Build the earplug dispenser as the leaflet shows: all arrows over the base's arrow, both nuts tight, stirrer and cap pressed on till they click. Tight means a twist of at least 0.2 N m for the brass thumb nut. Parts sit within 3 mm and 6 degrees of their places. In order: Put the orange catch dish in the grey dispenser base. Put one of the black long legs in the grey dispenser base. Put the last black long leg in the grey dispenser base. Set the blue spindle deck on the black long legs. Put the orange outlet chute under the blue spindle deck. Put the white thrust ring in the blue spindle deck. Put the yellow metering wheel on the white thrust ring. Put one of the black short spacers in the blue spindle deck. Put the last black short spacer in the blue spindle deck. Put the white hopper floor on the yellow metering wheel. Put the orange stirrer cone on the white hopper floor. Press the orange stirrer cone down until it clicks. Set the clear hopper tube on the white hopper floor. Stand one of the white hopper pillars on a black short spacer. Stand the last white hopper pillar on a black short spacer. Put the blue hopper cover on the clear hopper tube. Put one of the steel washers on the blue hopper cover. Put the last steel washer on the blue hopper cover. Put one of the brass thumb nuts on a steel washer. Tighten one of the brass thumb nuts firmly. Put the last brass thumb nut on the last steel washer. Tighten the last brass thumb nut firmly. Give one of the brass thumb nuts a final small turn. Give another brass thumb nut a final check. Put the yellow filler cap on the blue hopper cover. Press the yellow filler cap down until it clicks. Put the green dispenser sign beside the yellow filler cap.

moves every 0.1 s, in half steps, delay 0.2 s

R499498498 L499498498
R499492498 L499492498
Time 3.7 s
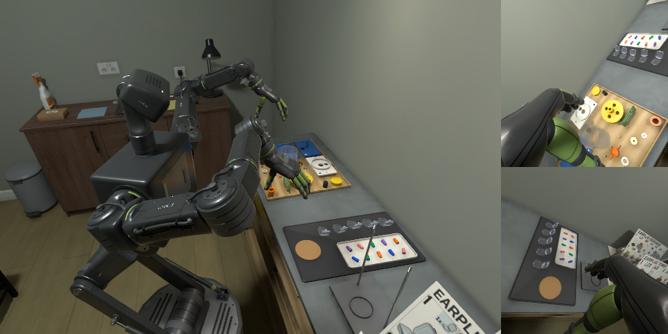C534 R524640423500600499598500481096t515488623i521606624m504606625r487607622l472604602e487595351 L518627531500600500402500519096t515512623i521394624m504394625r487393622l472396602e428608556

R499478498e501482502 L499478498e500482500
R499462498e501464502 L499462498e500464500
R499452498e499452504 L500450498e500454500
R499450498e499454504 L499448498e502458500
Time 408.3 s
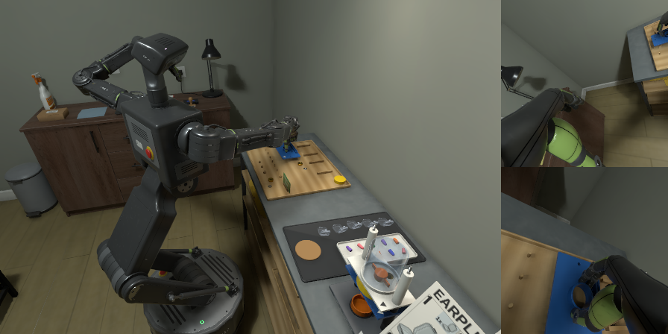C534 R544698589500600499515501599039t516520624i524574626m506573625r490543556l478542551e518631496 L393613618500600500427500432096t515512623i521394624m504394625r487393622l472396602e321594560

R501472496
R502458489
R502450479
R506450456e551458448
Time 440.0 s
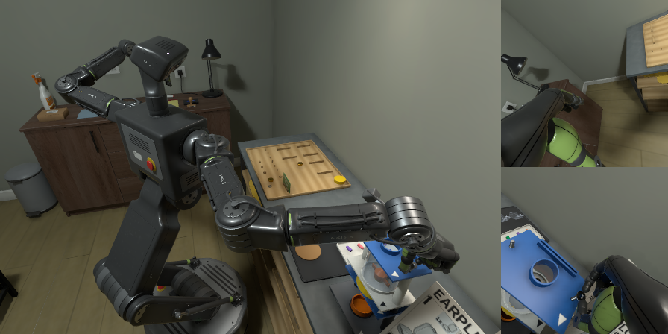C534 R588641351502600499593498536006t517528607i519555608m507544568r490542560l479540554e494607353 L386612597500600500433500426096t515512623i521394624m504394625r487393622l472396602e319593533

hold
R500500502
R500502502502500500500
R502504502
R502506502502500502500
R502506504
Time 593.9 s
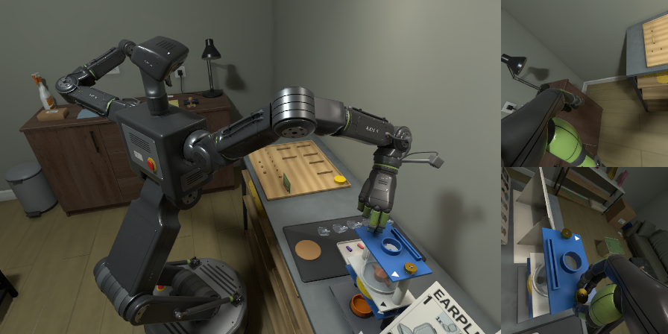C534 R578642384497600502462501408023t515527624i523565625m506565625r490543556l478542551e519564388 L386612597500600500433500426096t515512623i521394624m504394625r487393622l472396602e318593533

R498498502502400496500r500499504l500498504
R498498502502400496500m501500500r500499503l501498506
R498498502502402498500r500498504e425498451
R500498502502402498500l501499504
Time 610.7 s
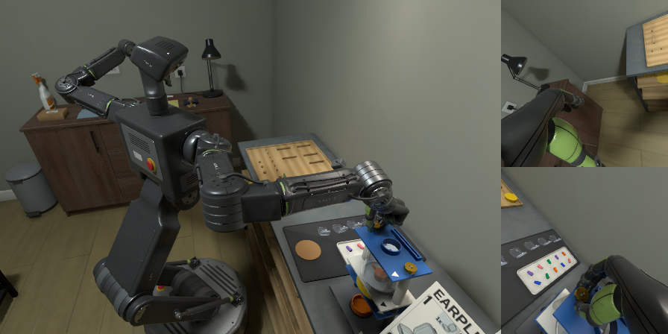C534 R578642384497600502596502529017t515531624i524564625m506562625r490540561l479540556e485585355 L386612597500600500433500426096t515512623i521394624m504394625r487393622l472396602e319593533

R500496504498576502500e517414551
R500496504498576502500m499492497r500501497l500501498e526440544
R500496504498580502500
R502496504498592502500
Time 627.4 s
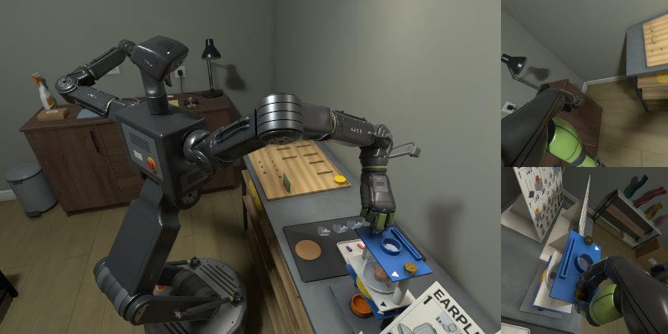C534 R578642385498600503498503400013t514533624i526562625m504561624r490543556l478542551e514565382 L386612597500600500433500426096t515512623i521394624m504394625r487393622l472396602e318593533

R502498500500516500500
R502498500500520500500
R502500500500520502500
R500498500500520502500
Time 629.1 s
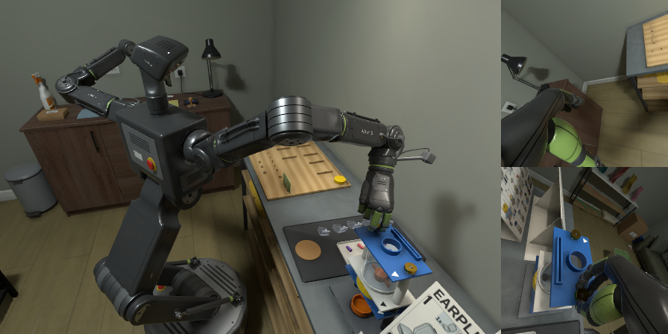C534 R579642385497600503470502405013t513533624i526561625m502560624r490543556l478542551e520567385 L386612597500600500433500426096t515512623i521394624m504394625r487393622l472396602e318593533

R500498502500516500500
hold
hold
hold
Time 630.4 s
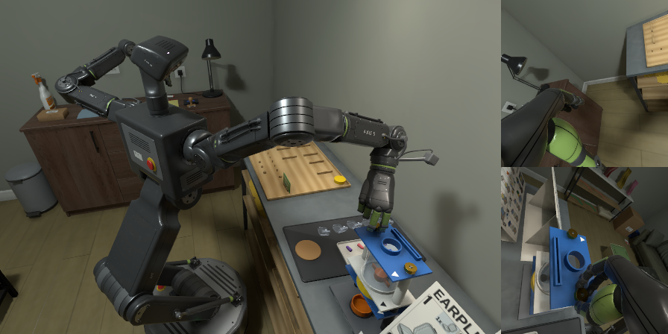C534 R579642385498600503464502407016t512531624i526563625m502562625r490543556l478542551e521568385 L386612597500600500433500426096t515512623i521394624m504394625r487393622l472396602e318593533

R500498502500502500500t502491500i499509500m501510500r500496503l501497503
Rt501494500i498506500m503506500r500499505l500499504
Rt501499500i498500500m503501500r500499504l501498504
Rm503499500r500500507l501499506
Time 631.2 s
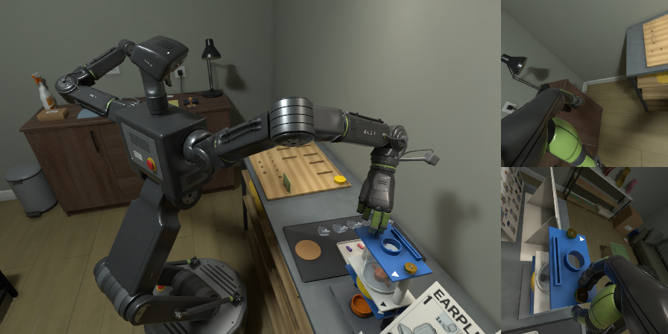C534 R579642385498600503463502407032t515523624i524570625m506571625r490540566l479539559e521568385 L386612597500600500433500426096t515512623i521394624m504394625r487393622l472396602e318593533

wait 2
R500492502500488500500
R500486502500474500500
R498480500500458500500
R498476500500440498500
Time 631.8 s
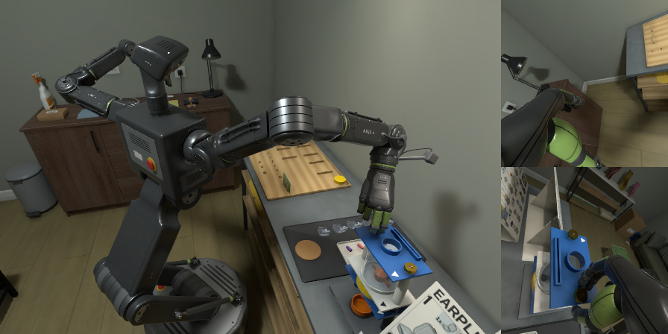C534 R579640385497600503471502404032t515523624i524570625m506571625r490540566l479539560e519567385 L386612597500600500433500426096t515512623i521394624m504394625r487393622l472396602e318593533

R500474500502420498500
R500478500502408498500e426482459
R498486500502402498500e419492453
R498494500502400498500e419508445
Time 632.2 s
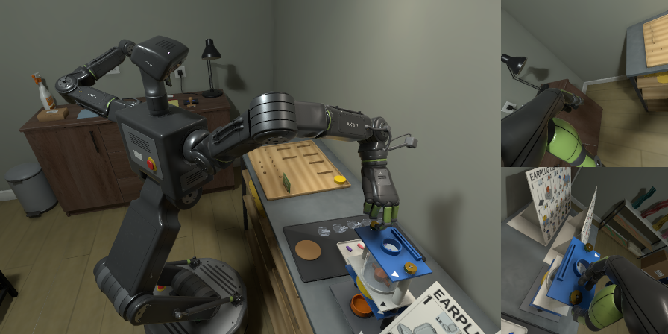C534 R579636385497600503535503406032t515523624i524570625m506571625r490540566l479539560e507562378 L386612597500600500433500426096t515512623i521394624m504394625r487393622l472396602e318593533

R500498500502400496500
R502500500502402496500
R502500500502406498500
R502500502502410498500
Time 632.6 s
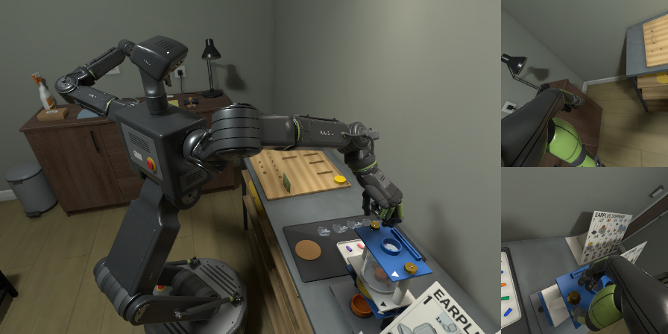C534 R578635385497600503589504455032t515523624i524570625m506571625r490540566l479539560e490567366 L386612597500600500433500426096t515512623i521394624m504394625r487393622l472396602e318593533

R502498500502414498500
R500500500500416498500
R500500500500414498500
R502500502502410498500
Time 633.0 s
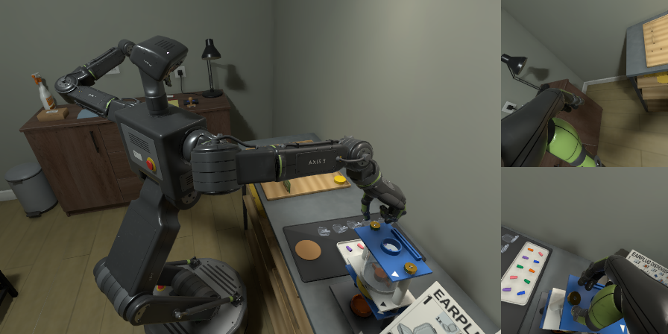C534 R578635385497600503600503509032t515523624i524570625m506571625r490540566l479539560e484582357 L386612597500600500433500426096t515512623i521394624m504394625r487393622l472396602e318593533

R502500502502416498500
R502500502500448498500
hold
hold
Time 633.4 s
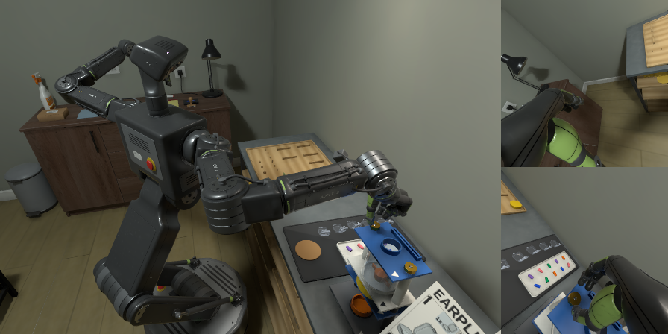C534 R579635385497600503580500560032t515523624i524570625m506571625r490540566l479539560e489596353 L386612596500600500433500426096t515512623i521394624m504394625r487393622l472396602e318593533

R500496500t500499500i500502500m500501500
R505490491
R512482481
R519476468
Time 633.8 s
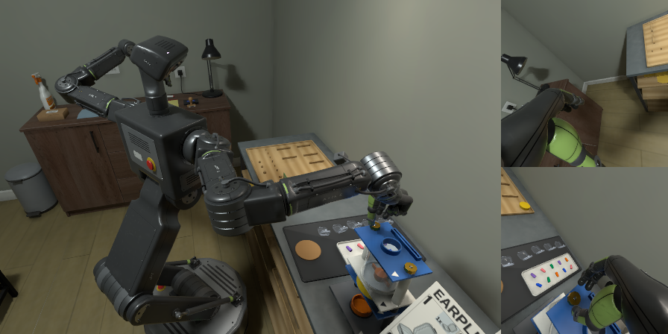C534 R579634384497600502580501561034t515522624i524572625m506571625r490540566l479539560e490596354 L386612597500600500433500426096t515512623i521394624m504394625r487393622l472396602e318593533

R524472456
R522480438498502498500
R519490420
R512504414496502498500
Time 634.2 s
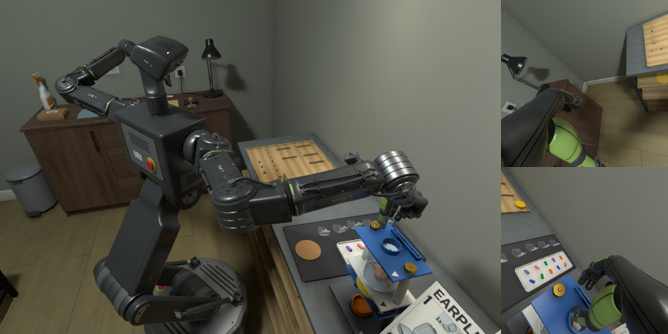C534 R583630374498600502580501560035t515522624i524572625m506571625r490540566l479539560e494596355 L386612597500600500433500426096t515512623i521394624m504394625r487393622l472396602e318593533

R508512419496504498500
R506516435496504498500
R505518449
R503520470
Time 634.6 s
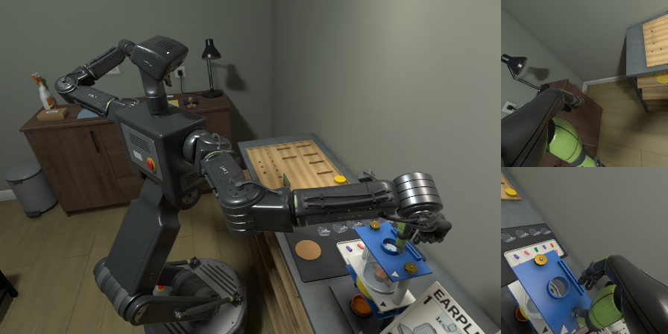C534 R585632356499600500581501558035t515522624i524572625m506571625r490540566l479539560e497599355 L386612596500600500433500426096t515512623i521394624m504394625r487393622l472396602e318593533

R503520488
R502512498
hold
hold
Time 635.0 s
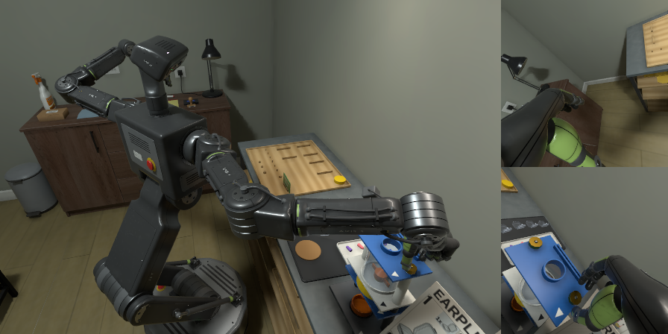C534 R586636351499600500581501558035t515522624i524572625m506571625r490540566l479539560e498601355 L386612597500600500433500426096t515512623i521394624m504394625r487393622l472396602e318593533

hold
R502510504
R502522504
R502524502
R500520502
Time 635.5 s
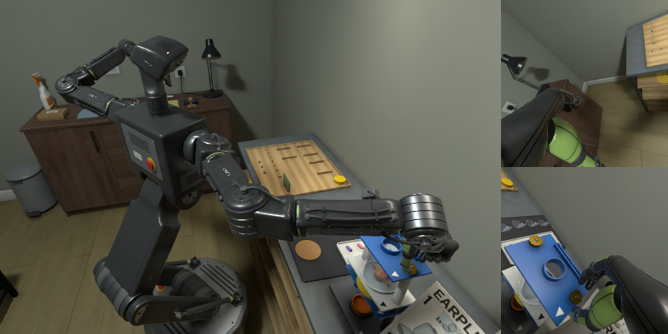C534 R586638352499600500581501558035t515522624i524572625m506571625r490540566l479539560e498602355 L386612597500600500433500426096t515512623i521394624m504394625r487393622l472396602e318593533

R500510502
R500502502
hold
hold
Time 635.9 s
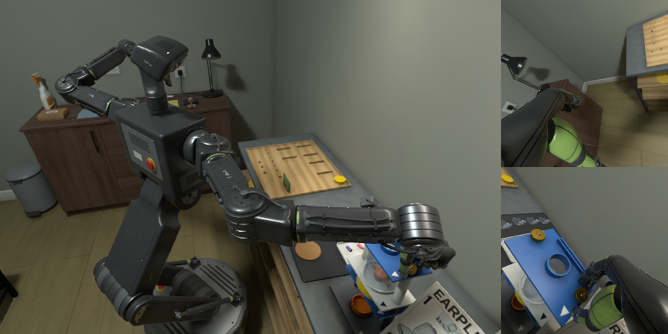C534 R586641351499600500581501558035t515522624i524572625m506571625r490540566l479539560e498603355 L386612597500600500433500426096t515512623i521394624m504394625r487393622l472396602e318593533

R500498504498504500500t500504500i500496500m500496500
R500498504498510500500
R500498502500520500500t500504500i500496500
R500498502500528498500t500503500i500496500m500496500
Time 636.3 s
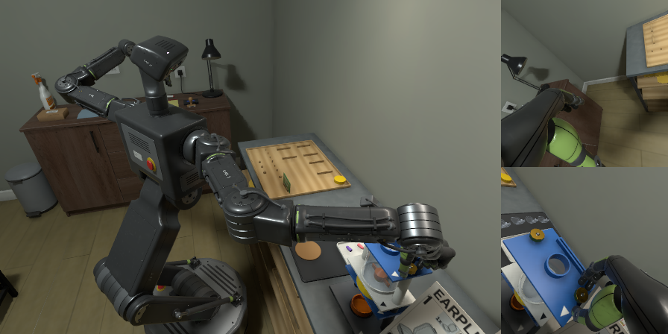C534 R586642352499600499583502555029t515525624i524569625m506569625r490540566l479539560e497602355 L386612597500600500433500426096t515512623i521394624m504394625r487393622l472396602e318593533

R500498502500534498500t500503500i500496500m500496500
R500498504500538500500t500503500i500496500e472470497
R500498504500540500500t500503500i500501500m500496500
R498498502500538500500t500503500m500496500
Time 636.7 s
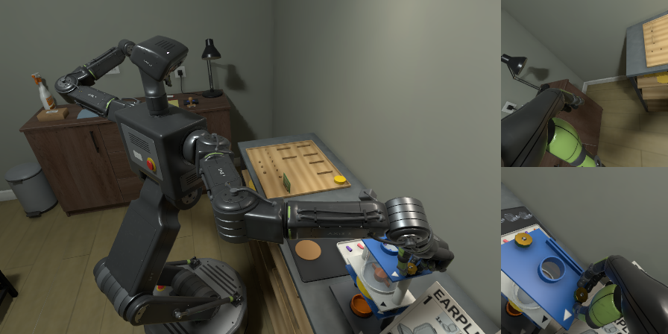C534 R586642352499600499594501533022t515528624i524566625m506565625r490540566l479539560e491599353 L386612597500600500433500426096t515512623i521394624m504394625r487393622l472396602e318593533

R498498502500538500500t500501500m500501500
R500498504500538500500t501510498i499494499m500495498r500500499l500500499
R500498504500538498500t502521493i498487497m500490495r500500497l501500497
R500498504500538498500m500488495
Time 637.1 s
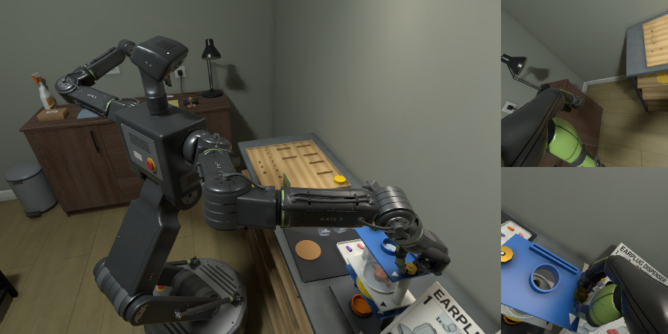C534 R586642352499600499600501505021t515530624i524566625m506565625r490540566l479539559e487591354 L386612597500600500433500426096t515512623i521394624m504394625r487393622l472396602e319593533

R500496502500538500500t503522492m499488495r500500497
R502496502500540500500t505525490i498488496m499486494r500500497l501501497
R500496502500540500500t506527489i498488496m499485493
R500496502500540500500t507530486i498487495m499483492r500500497
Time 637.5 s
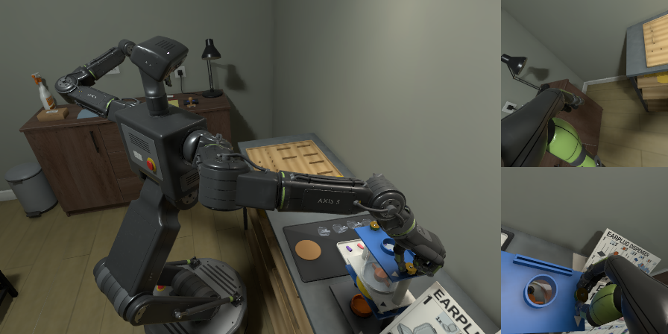C534 R586642352499600499597501477017t513532624i524563625m506564625r490540562l479539556e487582357 L386612597500600500433500426096t515512623i521394624m504394625r487393622l472396602e319593533

R500496500500540500500t508533484i497485494m499481491r500500497l500500498
R502496500500538500500t509534483i496484494m499481491l500500498
R502496500498528500500t511533484r500501497l500500498
R500498502500492500500l500501498
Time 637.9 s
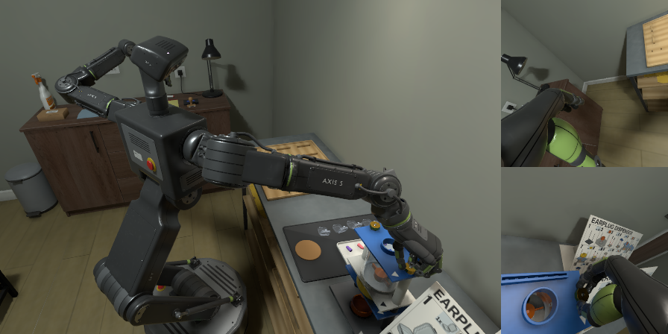C534 R586642352499600499586500448014t509534623i525562624m506564625r491540559l479540553e490574362 L386612597500600500433500426096t515512623i521394624m504394625r487393622l472396602e318593533

hold
Rt513533483r499501499
R500498500
Rt513533483i497483493r499501499l500501499
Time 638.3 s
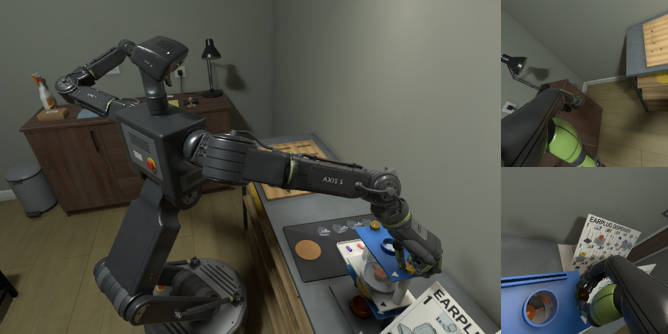C534 R586642352500600500589500454014t511534623i524562625m505564625r490541557l479541551e490575361 L386612596500600500433500426096t515512623i521394624m504394625r487393622l472396602e318593533

R500498502500504500500
R500498502500510500500
R502498502500516500500
R502498502498520500500
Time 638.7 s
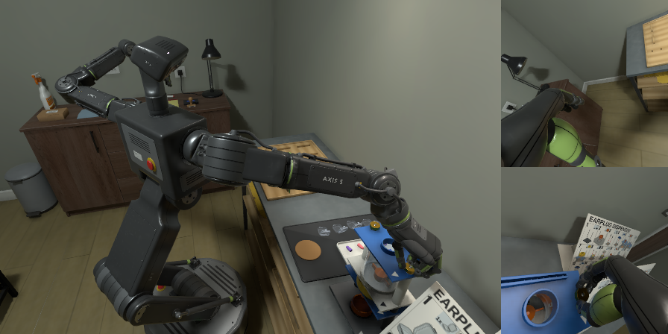C534 R586642352500600500587500450014t512534623i525562625m505564625r490542556l478542551e490574362 L386612597500600500433500426096t515512623i521394624m504394625r487393622l472396602e318593533

R502498502500520500500
R500498502500498500500
hold
hold
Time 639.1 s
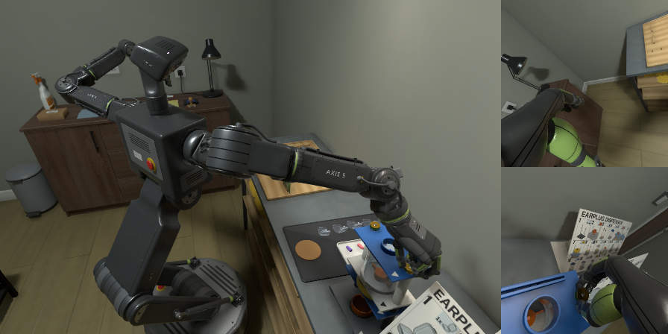C534 R586642352500600499583500445014t513534623i525562625m505564625r490542556l478542551e491573363 L386612597500600500433500426096t515512623i521394624m504394625r487393622l472396602e319593533

Rt512533483i495482492r500501500
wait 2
R502498502500508500500
R502498502500514500500
R502498502500514500500
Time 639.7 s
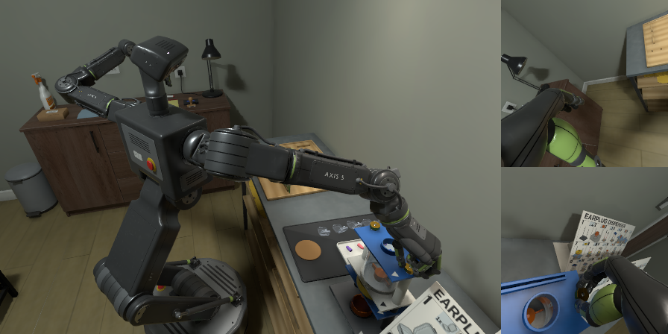C534 R586642352500600499584500446014t515534623i525563625m505564625r490543556l478542551e491573363 L386612597500600500433500426096t515512623i521394624m504394625r487393622l472396602e319593533

R502498502500510500500
R502498502500508500500
R502498502500508500500
R500498502500498500500
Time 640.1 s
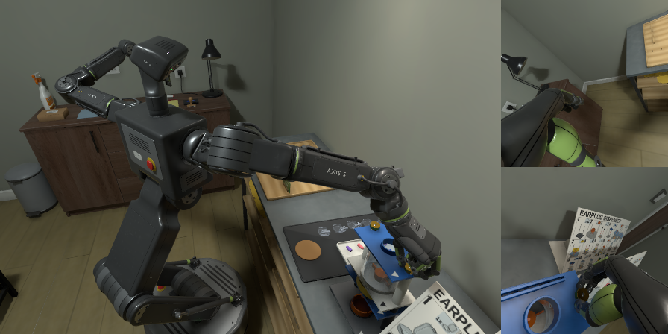C534 R586642352500600500580500440015t515533623i525562624m505564625r490543556l478542550e492572364 L386612597500600500433500426096t515512623i521394624m504394625r487393622l472396602e319593533

hold
hold
hold
hold
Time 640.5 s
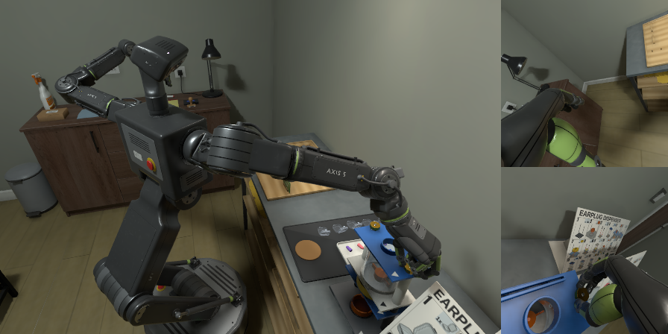C534 R586642352500600500580500440015t516533623i525563624m505563625r490543556l478542550e492572364 L386612597500600500433500426096t515512623i521394624m504394625r487393622l472396602e318593533

R502498502500510500500
R502498502500518500500
R502498502500520500500
R502498502500520500500
R502498502500520500500t509533483
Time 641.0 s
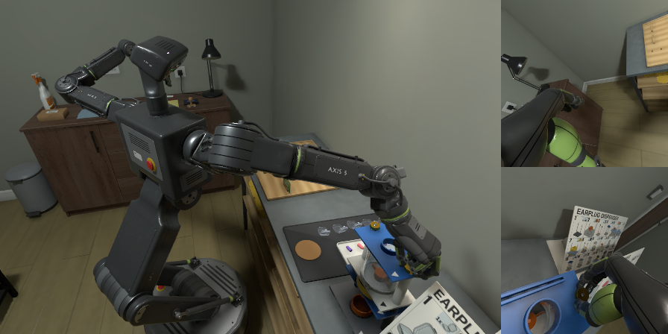C534 R586642352500600500575500433015t516533623i525563624m505564625r490543556l478542550e494571365 L386612597500600500433500426096t515512623i521394624m504394625r487393622l472396602e318593533

R502498502500520500500
R500498502500516500500
R500498502500510500500
R500498502500508500500
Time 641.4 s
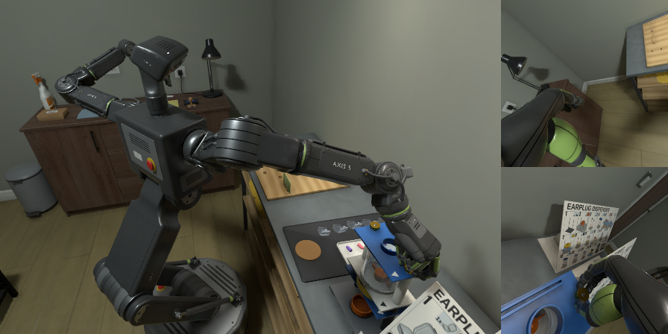C534 R586642352500600500565499424015t515533623i524562624m505564625r490543556l478542550e496569367 L386612597500600500433500426096t515512623i521394624m504394625r487393622l472396602e318593533

R500498502500508500500
R500498502500508500500
R500498502500498500500
hold
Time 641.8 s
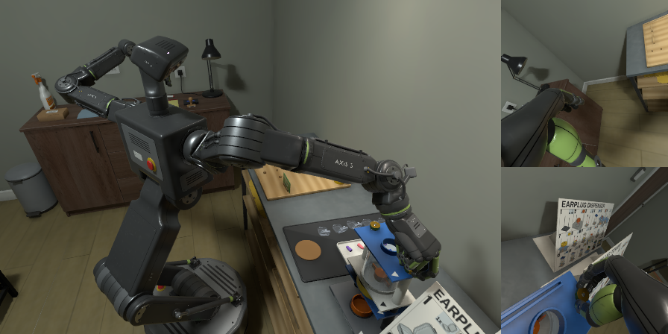C534 R586642352501600500562499422015t514533623i524562624m505564625r490543556l478542550e497569367 L386612597500600500433500426096t515512623i521394624m504394625r487393622l472396602e318593533

hold
hold
hold
R500498504500510500500
R500498504500518500500
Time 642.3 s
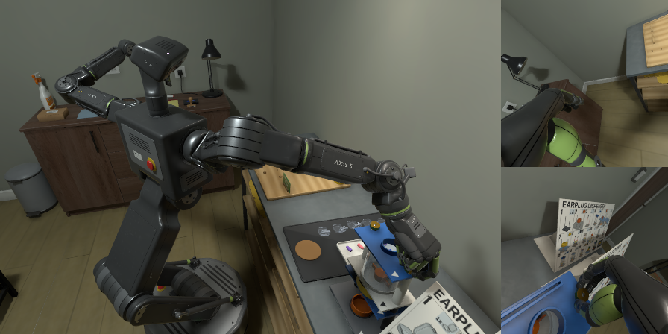C534 R586642352501600500564499423015t515533623i524562624m505564625r490543556l478542550e496569367 L386612597500600500433500426096t515512623i521394624m504394625r487393622l472396602e318593533

R500498502500520500500
R500498502500518500500
R500498502500494500500
R500498502500488500500
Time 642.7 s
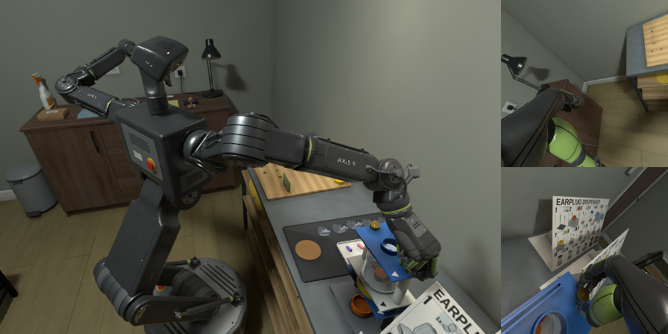C534 R586642352501600500555499417015t514533623i524562624m505564625r490543556l478542550e499569369 L386612597500600500433500426096t515512623i521394624m504394625r487393622l472396602e318593533

hold
hold
hold
R500498504500516500500
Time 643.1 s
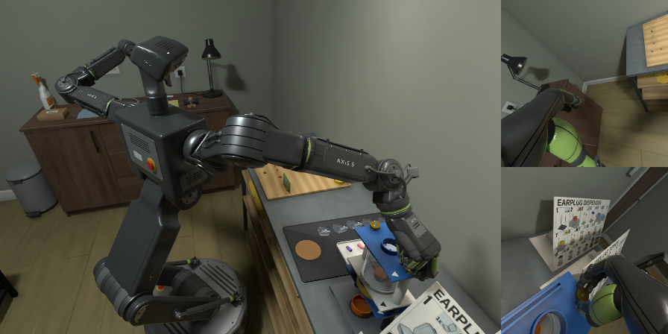C534 R586642352501600500559499419015t515533623i524562624m505564625r490543556l478542550e498569368 L386612597500600500433500426096t515512623i521394624m504394625r487393622l472396602e318593533

R500498504500526500500
R500498504500520500500t510533484i496481492
hold
hold
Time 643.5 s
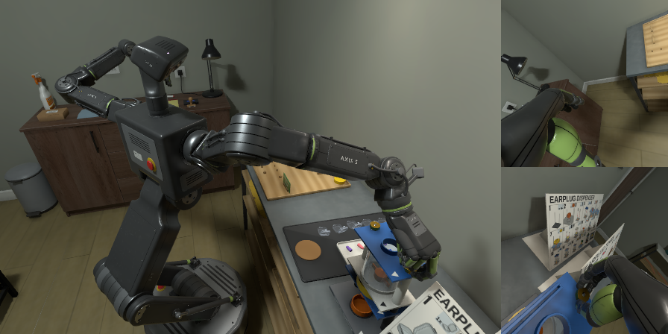C534 R586642352501600500549499413015t513534623i524562624m505565625r490543556l478542550e500568369 L386612597500600500433500426096t515512623i521394624m504394625r487393622l472396602e318593533

Rt510525489i497486495m500484493
Rt504509497i499495498m500494498
Rt500499500i500501500m500501500
Rt500497500i500503500m500503500
Rt500495500i499505500m500505500
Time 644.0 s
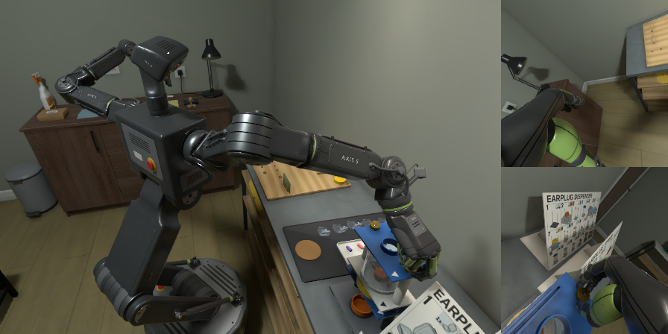C534 R586642352501600500549499413017t512533623i525563624m505566625r490543556l478542550e500568369 L386612597500600500433500426096t515512623i521394624m504394625r487393622l472396602e318593533

Rt502491501i499508501m500506500r500500503l500499503
Rt502492501i499508501m501505500r500499504
Rt502495501i499506501m501500500r500498507l501498506
R502498502t502498501i499500500r500499504l500499503
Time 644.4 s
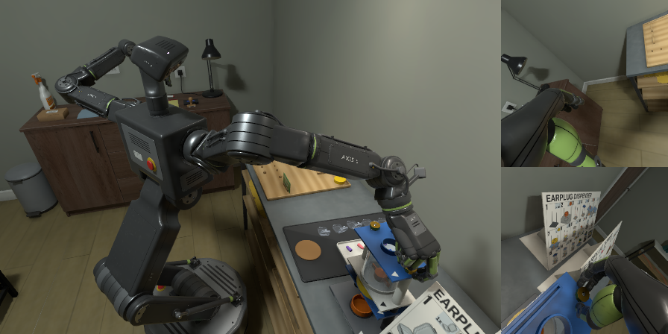C534 R586642352501600500548499412029t513526623i525569625m505571625r490542557l478541552e500568369 L386612597500600500433500426096t515512623i521394624m504394625r487393622l472396602e318593533

Rr500501504
Ri500497500r500500502l500500502
Rr500500502
hold
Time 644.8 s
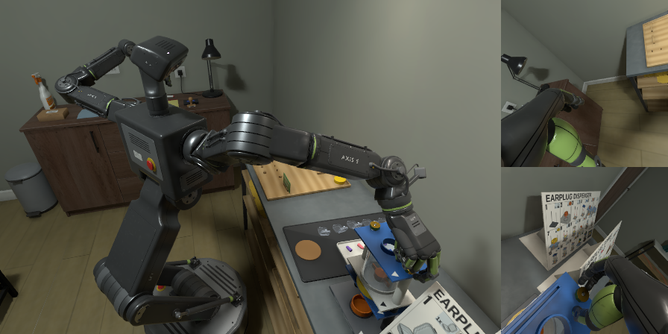C534 R586642352501600500548499412033t515523625i524571625m506570625r490541564l478540557e500568369 L386612597500600500433500426096t515512623i521394624m504394625r487393622l472396602e318593533

Rr500499501l500500502
Rr500499501
R500498502500498500500
R500492502500488500500r500500501l501500501
R500486502498476500500
R500478502498458500500
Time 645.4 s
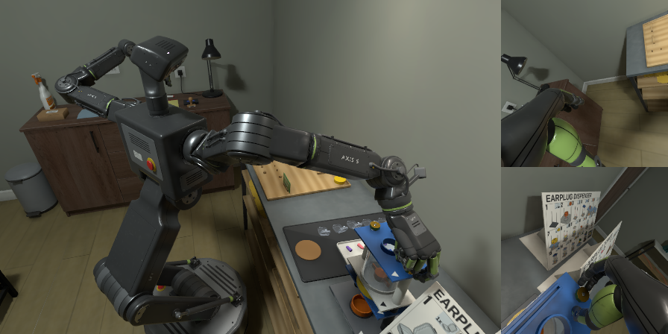C534 R586642352501600500550499413033t515523625i524570625m506570625r490540565l478540559e499568369 L386612597500600500433500426096t515512623i521394624m504394625r487393622l472396602e318593533

R500476502500442500500
R500476500500428500500
R500480500498422500500
R500486500498438500500
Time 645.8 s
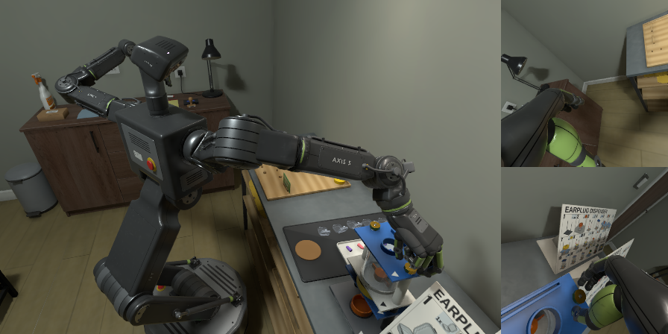C534 R586638353501600500577500436033t515523625i524570625m506570625r490540566l479540560e491572363 L386612597500600500433500426096t515512623i521394624m504394625r487393622l472396602e318593533

R502492502498468500500
R502498502
hold
hold
